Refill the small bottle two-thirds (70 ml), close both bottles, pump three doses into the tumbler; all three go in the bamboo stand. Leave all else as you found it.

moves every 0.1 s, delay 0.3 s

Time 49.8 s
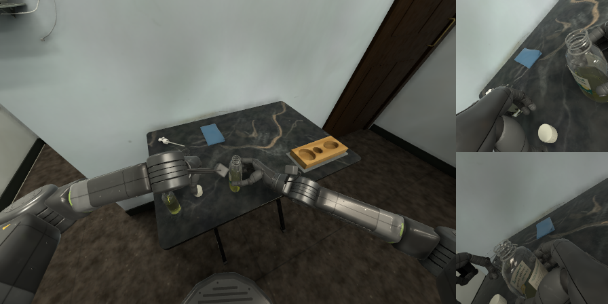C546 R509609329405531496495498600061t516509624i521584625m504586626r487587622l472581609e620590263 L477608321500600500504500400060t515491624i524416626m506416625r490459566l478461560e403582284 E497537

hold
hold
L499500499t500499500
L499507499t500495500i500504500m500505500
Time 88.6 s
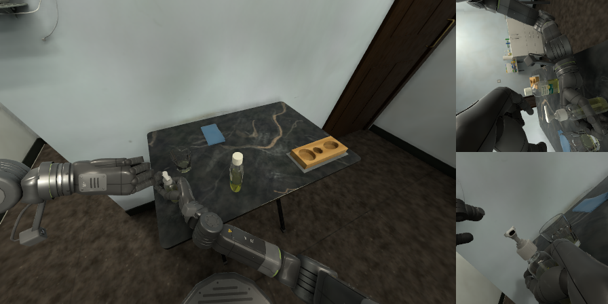C546 R446611318402512517516489598000t515544621i520551626m504548623r487547621l473549609e559627258 L451580310521560577403504523032t515486624i515421626m506457574r490460566l478461559e366560226 E497537

L511496508480470498500
L510495508480469498500
L509497508480468497500
L508498507480468494500
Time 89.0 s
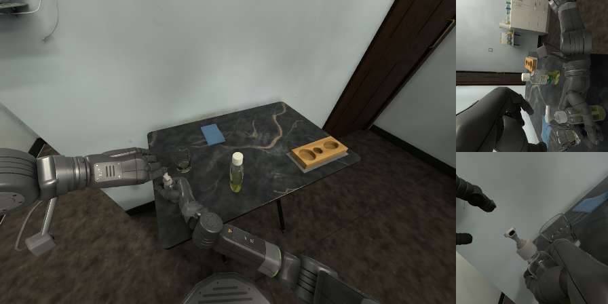C546 R446611318402512517516489598000t515544621i520551626m504548623r487547621l473549609e560627258 L453580312500575566401508491032t515486624i515421626m506457574r490460566l478461559e370573241 E497537

L507500506482467490500
L505501506483466487500
L503503505485466485500
L503503505486466484500e508500510
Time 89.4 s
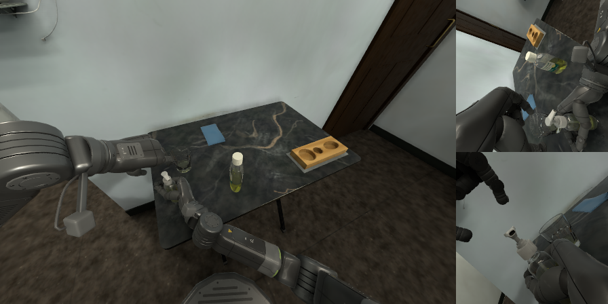C546 R446611318402512517516489598000t515544621i520551626m504548623r487547621l473549609e559627258 L456579314481590539414504449032t515486624i515421626m506457574r490460566l478461559e381576264 E497537

L502504504488469485500e502496505
L502502503491476488500e501496503
L501501501494484492500
hold
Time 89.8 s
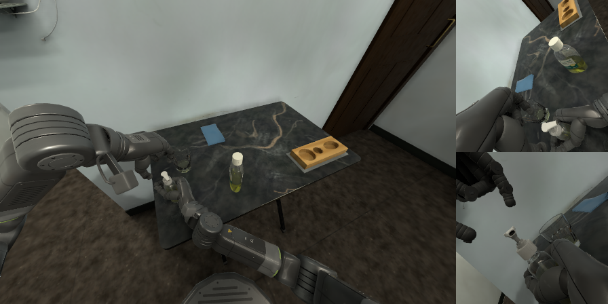C546 R446611318402512517516489598000t515544621i520551626m504548623r487547621l473549609e559627258 L457581315489599510446503416032t515486624i515421626m506457574r490460566l478461559e387577272 E497537

hold
L501499499500500500500
hold
hold
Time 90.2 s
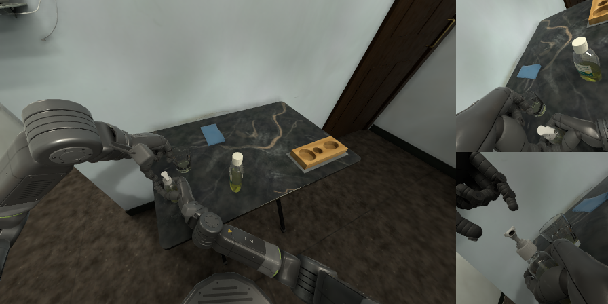C546 R446611318402512517516489598000t515544621i520551626m504548623r487547621l473549609e559627258 L458582316500600499469499405032t515486624i515421626m506457574r490460566l478461559e388576273 E497537

Lt500503501i501496501m500500505
Lt500511501i503487501m499498521
Lt500519500i505479500m498476542
Lt500522498i506479498m500445545
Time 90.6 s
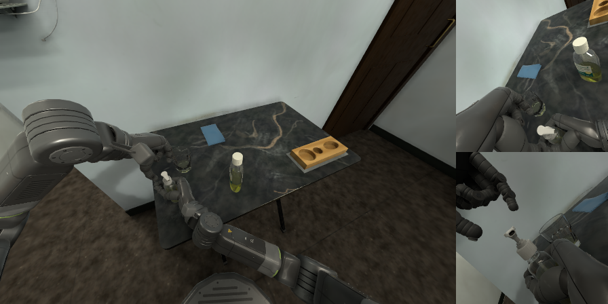C546 R446611318402512517516489598000t515544621i520551626m504548623r487547621l473549609e559627258 L458582316500600499469499405032t515486624i515421626m506457574r490460566l478461559e388576273 E497537

Lt500517498i506487498m501446530
Li504494498m502460509
Rt504525486i500481492 Lm501481500
Rt504524487i500482492
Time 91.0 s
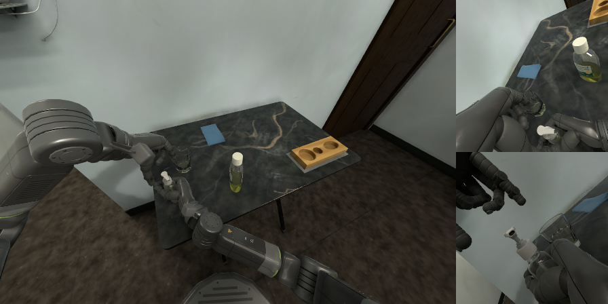C546 R446611318402512517516489598000t515544621i520551626m504548623r487547621l473549609e559627258 L458582316500600499469499405070t515503625i520401626m504436616r490460566l478461559e388576273 E497537

hold
Rl500499500 Lm500499500
hold
hold
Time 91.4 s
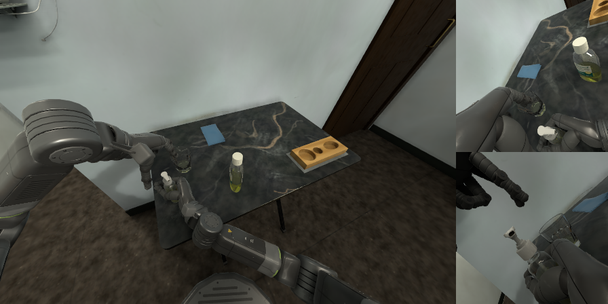C546 R446611318402512517516489598000t514544621i519551626m504548623r487547621l473549609e559627258 L458582316500600499469499405096t515512623i523398626m506394626r490460566l478461559e388576273 E497537

Ri500482491
Rt505525487
hold
Rl501499500
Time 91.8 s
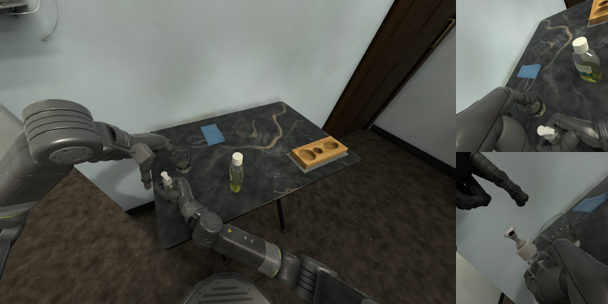C546 R446611318402512517516489598000t514544621i519551626m504548623r487547621l472549609e559627258 L458582316500600499469499405096t515512623i523399626m506393625r490460566l478461559e388576273 E497537

Ri497483492
Rl502498499
L501500499t500490502i500501500m500504500
Rt504525488 L501502499501500500500t500485502i500507500m500510500
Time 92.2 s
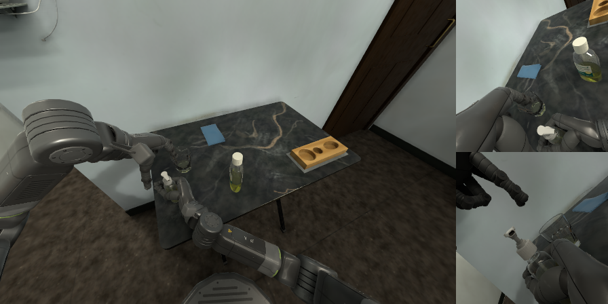C546 R446611318402512517516489598000t515544621i522550625m504548623r487547621l472549609e559627258 L458582316500600499469499405096t515512623i523399626m506393625r490460566l478461559e388576273 E497537

Ri497482492 L501505499t500484501i500508499m500511500
Rl501499500 L501507499t500488500m500511500
Ri497481491 L501508499t500490500i501507499m500512500
L501508499t500487500i500511500m500512500
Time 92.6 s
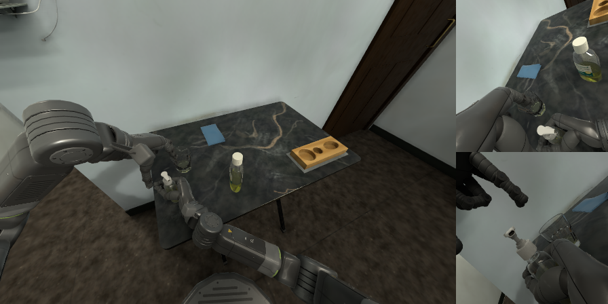C546 R446611318402512517516489598000t515545621i522550625m504548623r487547621l473549609e559627258 L458583316500600500469500405090t515505624i523402627m506398625r490460566l478461559e388577273 E497537

Rl502498499 L501508499t500492500i500513500m500512500
L501508499i500511500m500511500
L501508500t500498500i500505500m500505500
L501508500t500501500i501500500m500501500
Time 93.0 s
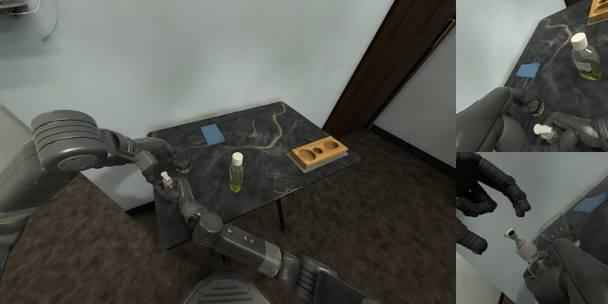C546 R446611318402512517516489598000t515544622i521551626m504548623r487547621l473549609e559627258 L458586316500600500469500405062t515489625i524413625m506413625r490460566l478461559e387579271 E497537

L501507499t500495499i500502499m500502499r500500499
L501507499t500498500i500501500m500502500r500500501
L501507499t500496500i499503500m500503500r500501500
L501508499t500501500i500499500m500500501r500500501
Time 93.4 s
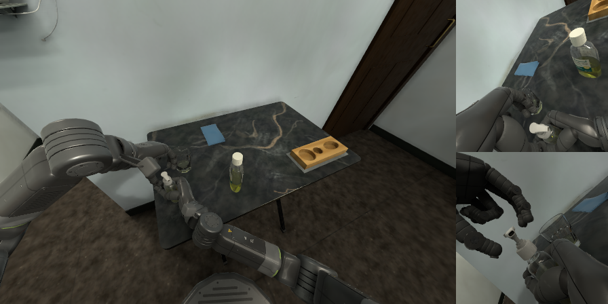C546 R446611318402512517516489598000t515544622i521550625m504548623r487547621l474549609e559627258 L458589316500600500469500405048t515485625i524422625m506421626r490460566l478461559e387580269 E497537

L501507499t500501500i500500501
L501506500i500499500
L501505500m500500499
L501505500
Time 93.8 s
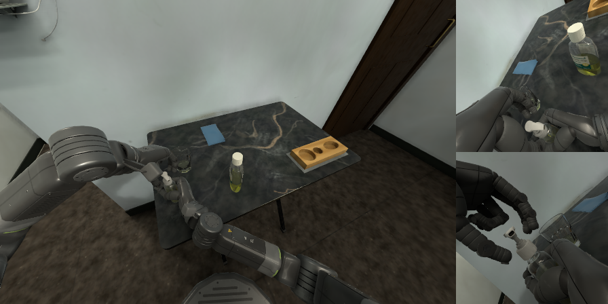C546 R446611318402512517516489598000t515544622i521550625m504548623r487547621l474549609e559627258 L458593316500600500469500405042t515482624i523424625m506424626r490460566l478461559e386582268 E497537

Rt505526487l501500500 L501505499
hold
hold
hold
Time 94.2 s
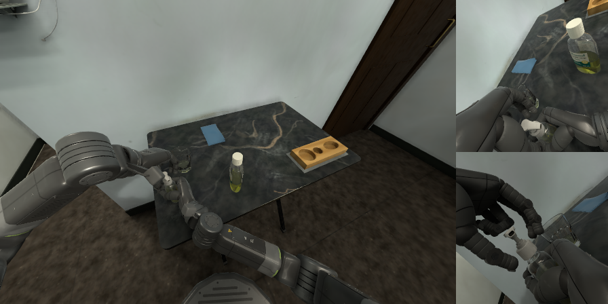C546 R446611318402512517516489598000t515544622i521550625m504548623r487547621l474549609e559627258 L458595316500600500469500405044t515483624i523423625m506423625r490460566l478461559e386583266 E497537

Lt500496500i500503500m500503500
Lt500495500i500504500m500504500
Li500504500m500504500
Lt500496500i500504500m500504500
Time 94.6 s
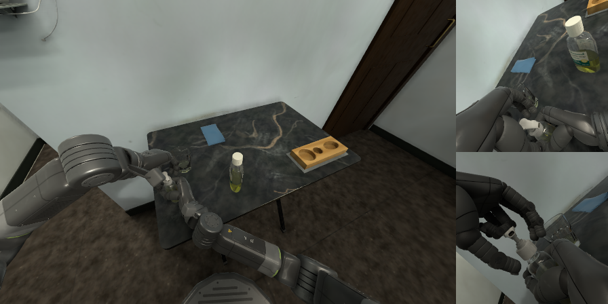C546 R446611318402512517516489598000t515544622i521550625m504548623r487547621l474550609e559627258 L458596316500600500469500405044t515483624i523423625m506423625r490460566l478461559e386583266 E497537

Lt500496500i500504500m500504500
Li500504500m500504500
Lt500496500i500504500m500504500
Rt506526487l501499499 Lt500496500i500504500m500504500
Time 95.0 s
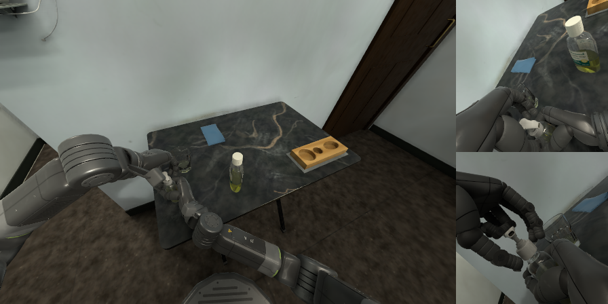C546 R446611318402512517516489598000t515544621i521550625m504548623r487547621l474550609e559627258 L458596316500600500469500405035t515478624i523428625m506428625r490460566l478461559e386583266 E497537

Lt500496500i500504500m500504500
Lt500501500i500504500m500504500
Li500504500m500504500
Rl500501500 Li500504500m500504500
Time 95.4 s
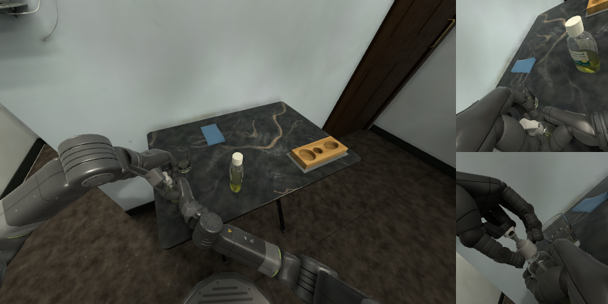C546 R446611318402512517516489598000t515544621i521551625m504548623r487547621l474550609e559627258 L458596316500600500469500405026t515474624i523433625m506433625r490460566l478461559e386583266 E497537

Li500504500m500504500
Li500504500m500504500
Li500505500m500499500
Li500505500m500499500
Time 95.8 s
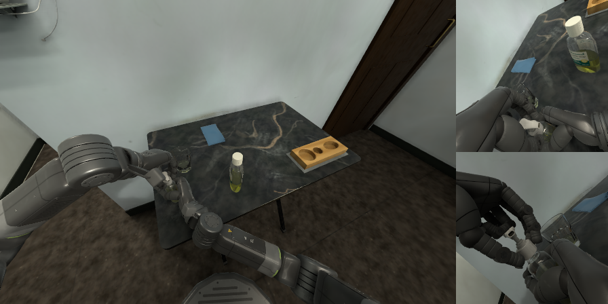C546 R446611318402512517516489598000t515545621i521551626m504548623r487547621l474549608e559627258 L458596316500600500469500405022t515475624i523438625m506437625r490460566l478461559e386583266 E497537

Lt500497500i500501500m500501500
Lt501487497i499504498m500506498r500500498l501500499
Lt501484496i499506497m500508497r500500497l501500497
Lt501487497
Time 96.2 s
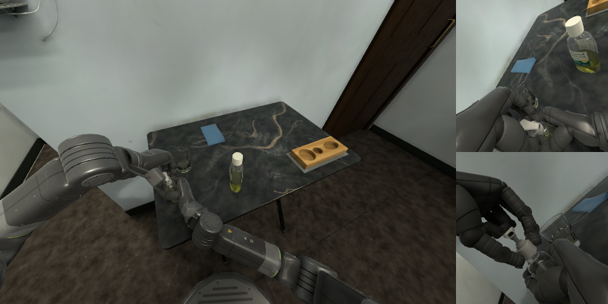C546 R446611318402512517516489598000t515545621i521551626m504548623r487547621l474550608e559627258 L458596316500600500469500405020t515475624i524442626m506438625r490460566l478461559e386583266 E497537

L501499499500503500500t501486496i499507497m500508497r500500497
Rt507526487l499501500 L501499499500513500500t501483495i498508497m499509496r500500497l501500498
L501499499500526500500t501482495l501500498
L500499499500540500500r500500497l500500498
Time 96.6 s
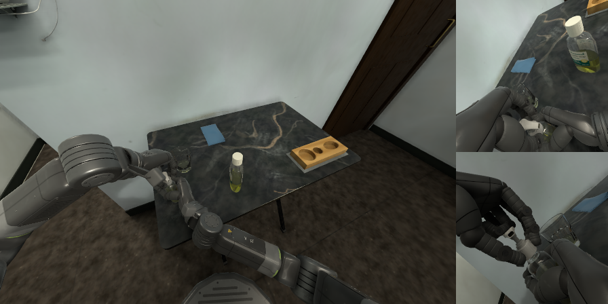C546 R446611318402512517516489598000t515545621i521551626m504548623r487547621l474550608e559627258 L458596316500600500469500405017t515473624i524442625m506440625r490460564l479461557e386583266 E497537

L500499498500549500500t501480494i498509497m500510496r500500497l500500498
L501499498500553500500t501478493i498511496m500511495l500500498
R501499500 L501499499500555500500t501475491i498512495m500512494r500499497l500499498
L501499499500555499500
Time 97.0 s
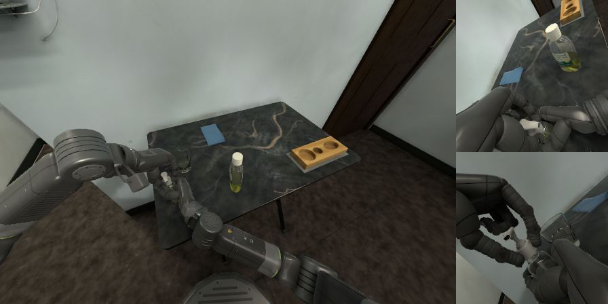C546 R446611318402512517516489598000t515545621i521551626m504548623r487547621l473551608e559627258 L458597316499600500441500420016t516472624i523442625m506440625r490460561l479461555e382582262 E497537

L500499499500556499500l500499499
L500499499500555500500r500499499l500499499
L500499499501556500500e527495534
L500499499501555500500e521478533
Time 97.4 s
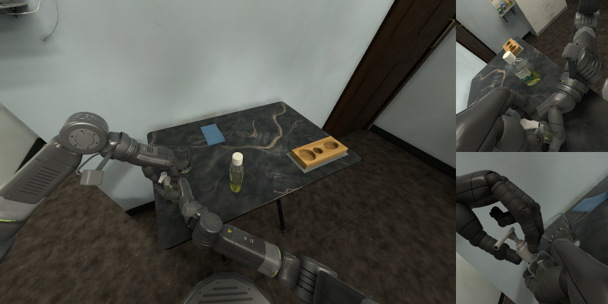C546 R446611318402512517516490598000t515545621i521551626m504548623r487547621l473551608e559627258 L458597315500600500402500479015t516472624i524443625m506440625r490459558l479460552e384581266 E497537

L500499499500555501500m499513494r499499499l500499499e515463532
L500498499500555501500e515454531
L500499500500555500500e518453528
L500499500501555500500e520451524
